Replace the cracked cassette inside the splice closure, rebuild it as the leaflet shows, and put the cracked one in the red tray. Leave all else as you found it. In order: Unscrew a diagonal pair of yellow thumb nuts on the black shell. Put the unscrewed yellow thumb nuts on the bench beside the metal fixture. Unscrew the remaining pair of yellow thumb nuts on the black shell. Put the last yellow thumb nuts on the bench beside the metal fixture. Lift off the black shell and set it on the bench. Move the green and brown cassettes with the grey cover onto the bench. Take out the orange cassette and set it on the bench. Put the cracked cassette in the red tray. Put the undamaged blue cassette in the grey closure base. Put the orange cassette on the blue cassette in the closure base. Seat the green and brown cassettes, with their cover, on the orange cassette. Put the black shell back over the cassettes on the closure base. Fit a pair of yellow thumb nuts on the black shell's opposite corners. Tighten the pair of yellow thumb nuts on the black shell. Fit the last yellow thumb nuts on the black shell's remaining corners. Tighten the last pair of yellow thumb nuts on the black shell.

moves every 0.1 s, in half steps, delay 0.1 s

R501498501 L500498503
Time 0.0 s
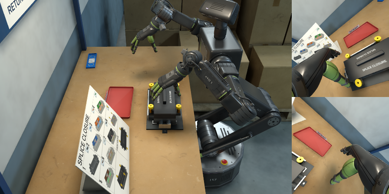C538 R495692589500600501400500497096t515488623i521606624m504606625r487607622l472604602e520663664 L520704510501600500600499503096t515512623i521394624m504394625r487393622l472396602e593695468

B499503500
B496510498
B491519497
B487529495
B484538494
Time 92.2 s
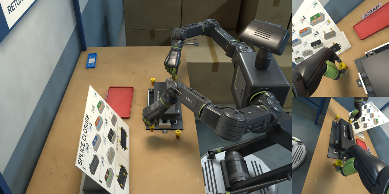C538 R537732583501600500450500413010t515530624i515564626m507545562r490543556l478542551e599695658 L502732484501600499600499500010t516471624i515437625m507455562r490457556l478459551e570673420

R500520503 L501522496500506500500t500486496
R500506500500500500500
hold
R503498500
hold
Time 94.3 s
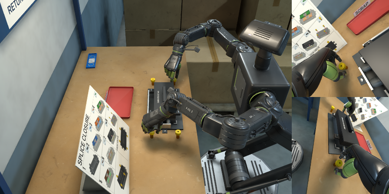C538 R537736584501600500447500416023t515521624i515573626m506544570r490541563l478539557e600696658 L502736483500600499600500495023t515479624i515427625m507457572r490459563l479461557e569675419

Rr500500502l500500502 Lr500500502l500500502
R501496499l500500501 L503496500m500500501r500500501
R501478499m500500501 L503478500
R503456500500502500500 L503458500
R499440507500520500500 L510440504
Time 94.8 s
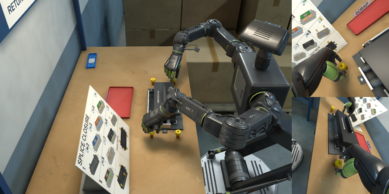C538 R536733584501600500446500416023t515520624i515573626m507543574r490540566l478539559e600695658 L502733483500600499600500495023t515479624i515427625m507457574r490460566l479461559e570673419

R493436518501540499500 L523428511
R486452531501566499500 L548426525e520460505
R481472543501588501500 L568432536
R479482544501594501500 L564450532
R479484541501590501500e490478493 L545468522
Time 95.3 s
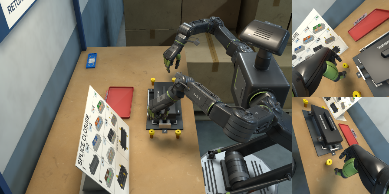C538 R533721592501600500410501457023t515520624i515573626m506543574r490540566l478539559e602691658 L513716489500600498600500495023t515479624i515427625m507457574r490460566l479461559e575665420

R483486531501572501500 L523484511
R489490520501550501500
R493496510500526500500
hold
L503498500
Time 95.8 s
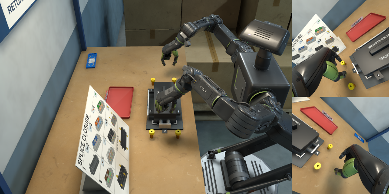C538 R529719599501600499400501504023t515520624i515573626m506543574r490540566l478539559e599688657 L518713491500600498600500495023t515479624i515427625m507457574r490460566l479461559e575663421

R503498500
hold
Lt500503501i500496501m499500503
Lt500512502i502486502m499496520
R501498499 Lt500523501i504476501m498479541
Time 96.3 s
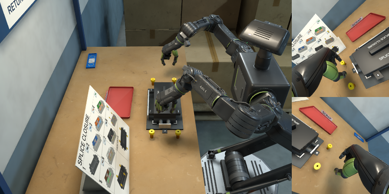C538 R529719599501600500400501504023t515520624i515573626m506543574r490540566l478539559e599688657 L518713491500600498600500495030t515484625i516421627m506457580r490460566l479461559e575663421

Lt500527498i506474497m499447545
Lt501521497i507482497m500447529
Lm502459509
Lm502481500
hold
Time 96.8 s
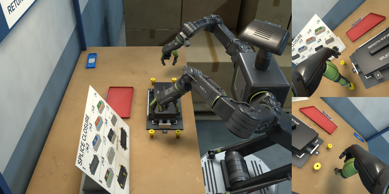C538 R529719599501600500400501504023t515520624i515573626m506543574r490540566l478539559e599688657 L518713491500600498600500495096t515512623i524396625m506396625r490460566l479461559e575663421

L501498501t500496501i500504500m500506500
L502498518t500489501i500512500m500512500
L502500541t499485501i500510500m500512500
L504502568t499487500i500506499m500512500
L504502588t500488500i500509499m500512500e461470571
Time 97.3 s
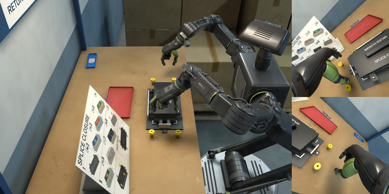C538 R529719598501600500400501504023t515520624i515573626m506543574r490540566l478539559e599688657 L518713500500600498600500495074t515497624i524408626m506408625r490460566l479461559e571660427

L504502599t500488500i500511500m500512500e460468584
L505502600t500487500i500511500m500512500e461474588
L505502598t500489500i500512500m500512500e464480588
L505502592t500490500i500511500m500507500e470486585
L504502574t500498500i500506500m500505500e479492570
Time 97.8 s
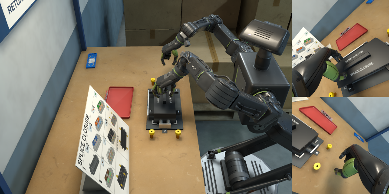C538 R529719599501600500400501504023t515520624i515573626m506543574r490540566l478539559e599688657 L519714527500600498600500495039t515480624i524426626m506427625r490460566l479461559e561654452

L503500551t500498500i500504500m500503500e489496548
L503498525m500502500
Lt500493499i500505499m500503499r500500499l500500499
L503498497503500500500t500498500i500502500m500501500r499500500l501500500
Li500499500r500500501
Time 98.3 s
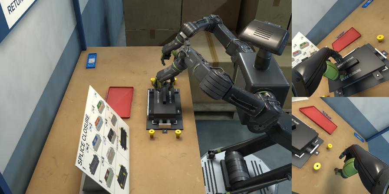C538 R529719599501600500400501504023t515520624i515573626m506543574r490540566l478539559e599688657 L519714534500600499600500496029t515475624i524432625m506431625r490460565l479461559e560653458

Lr500500501l500500501
Lm500499500
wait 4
L501498496
hold
hold
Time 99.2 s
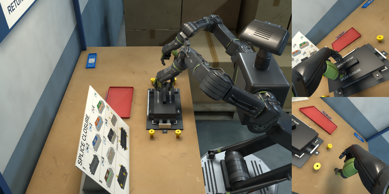C538 R529719599501600500400501504023t515520624i515573626m506543574r490540566l478539559e599688657 L519714534500600499600500496032t515477624i524429625m506429625r490460566l478461560e560654458

hold
L503518497
L501536496
L500540497
L501534499
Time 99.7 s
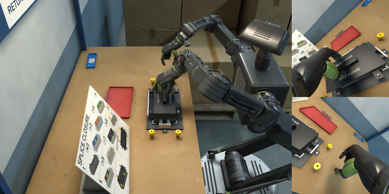C538 R529719599501600500400501504023t515520624i515573626m506543574r490540566l478539559e599688657 L519721533500600499600500496032t515477624i524429625m506429625r490460566l478461560e558656458

L501520499
hold
hold
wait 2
Lt500495500i500505500m500505500
hold
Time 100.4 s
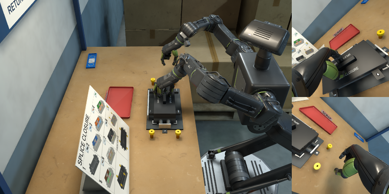C538 R529719599501600500400501504023t515520624i515573626m506543574r490540566l478539559e599688657 L519724533500600499600500495031t515476624i524430625m506430625r490460566l478461560e557657458

Lt500495500i500505500m500505500
Lt500495500i500505500m500505500
Lt500496500i500505500m500505500
Lt500496500i500505500m500505500
Lt500495500i500506500m500505500
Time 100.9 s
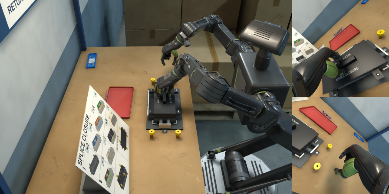C538 R529719599501600500400501504023t515520624i515573626m506543574r490540566l478539559e599688657 L519723533500600499600500496015t515469625i524439626m506439625r490460566l478461560e557657458

Lt500497500i500506500m500505500
Lt500496499i499502499m500501499
Lt501490497i499504498m500504498r500500498l501500498
Lt502483494i498507497m500506496r500500497l501500497
Lt502482494i499508497m500507497
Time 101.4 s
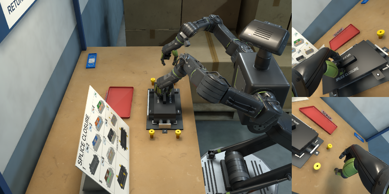C538 R529719599501600500400501504023t515520624i515573626m506543574r490540566l478539559e599688657 L519723533500600499600499496012t515467624i524440626m506440625r490460565l479461558e557657458

L501488499i498510497m499509497r500500497l501500497
L501468499r500500497
L501450499m499509496l500500498e516476498
L503440497r500500497l500500498
L501440479
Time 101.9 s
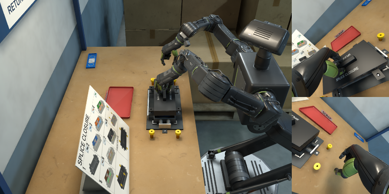C538 R529719599501600500400501504023t515520624i515573626m506543574r490540566l478539559e599688657 L519715533500600499600500495011t515467624i523441626m506441625r490460561l479461555e559653458

L495450448t501482494r500499497l500499498
L489466417
L486488397e529516413
L486502388r500499498l500499498e534522411
L488504390e537530411
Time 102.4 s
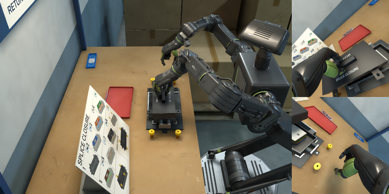C538 R529719598501600500400501504023t515520624i515573626m506543574r490540566l478539559e599688657 L516709511500600499600500496011t515467624i523441626m506441625r490459558l479460552e567656438

L488506390499500501500e539536415
L486506388r499499499l500499499e543540419
L486506388e546542425
L486506388e549542433
L486506388
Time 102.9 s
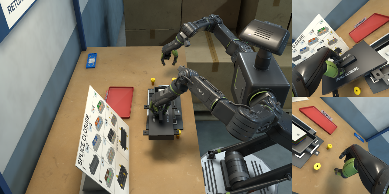C538 R529719599501600500400501504023t515520624i515573626m506543574r490540566l478539559e599688657 L511711481500600499600500495011t515467624i523441626m506441625r490458556l478458550e578667416

L486504388
L488506390
L488508390
L488520398e542536468
L489544414
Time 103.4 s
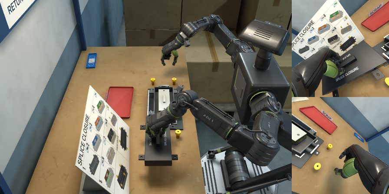C538 R529719598501600500400501504023t515520624i515573626m506543574r490540566l478539559e599688657 L507715452500600499600500495011t515467624i523441626m506441625r490458556l478458550e591680403

L494564441
L498576473
L501568496500500500500
L501546504
L501524501
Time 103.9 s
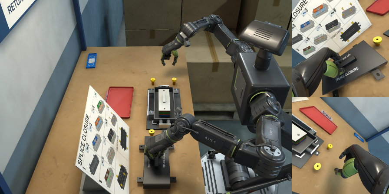C538 R529719598501600500400501504023t515520624i515573626m506543574r490540566l478539559e599688657 L506733444500600500600500495011t515467624i523441626m506441625r490458556l478458550e594688400

hold
hold
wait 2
L500496503
L500496506
hold
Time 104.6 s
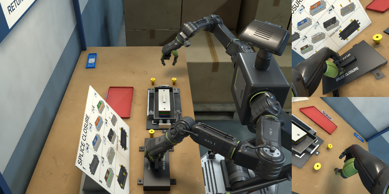C538 R529719598501600500400501504023t515520624i515573626m506543574r490540566l478539559e599688657 L506734444500600500600500495011t515467624i523441626m506441625r490458556l478458550e594688400

hold
hold
Lt501491497i500505498m500504498
Lt499500500i500501500m500501500
Lt500502500i500498500m500498500
Lt500504500i499495500m500496500
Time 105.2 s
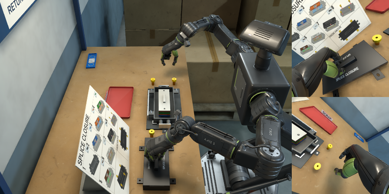C538 R529719598501600500400501504023t515520624i515573626m506543574r490540566l478539559e599688657 L506734444500600500600500495013t515468625i524440626m506440626r490458556l478458550e594688400

Lt500509499i500489499m500489499r500501502l500501501
Lt500521500i500478500m500479500r500502506l501502505
Lt500519500i500480500m500480500r500500505l500501504
Li500487500r500501503l501501506
Lr500500502
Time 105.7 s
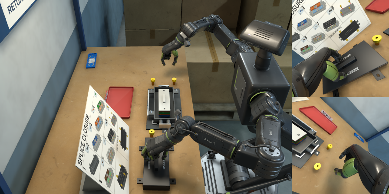C538 R530719598501600500400501504023t515520624i515573626m506543574r490540566l478539559e599688657 L506734444500600500600500495051t515486625i523420626m506421625r490459561l478460554e594688400

Lr500500502l501501504
Lr500500502l500500502
Lr500500502l500500501
Lr500500502l500500501
Lr500500502
L501488501
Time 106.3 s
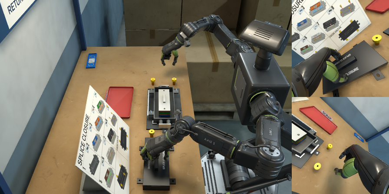C538 R529719598501600500400501504023t515520624i515573626m506543574r490540566l478539559e599688657 L506734444500600500600500495060t515491624i523416626m506416625r490459565l478461560e594688400

L503466500
L503448508
L506438525e490470510
L508448552
L512472582
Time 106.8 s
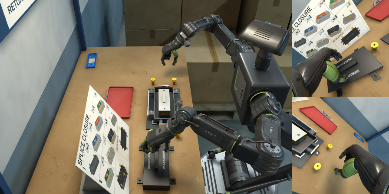C538 R530719598501600500400501504023t515520624i515573626m506543574r490540566l478539559e599688657 L507722450500600500600500495060t515491624i523416626m506416625r490459566l478461560e592682402

L514492600
L514498606e454460536
L515498607e451454544
L517496606
L517496606
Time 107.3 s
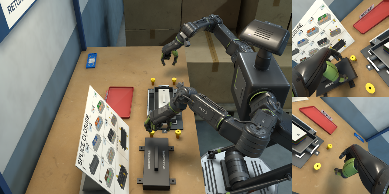C538 R529719599501600500400501504023t515520624i515573626m506543574r490540566l478539559e599688657 L511721478500600499600500495060t515491624i523416626m506416625r490459566l478461560e579672413

L517498606
L517500606e447462571
L515498605e451462578
L515496605e454466584
L515498605e456472588
